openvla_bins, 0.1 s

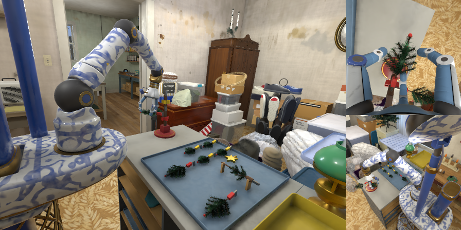R -146 -16 1020, -22 97 11, -41 -19 89, 75, tips 0 -47 147, 37 21 146, -40 23 146. Base. Camera 456, 5 -95 -29

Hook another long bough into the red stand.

128 130 129 128 128 128 108 128 128 128 128 128 128 128 128 128 128 128 128
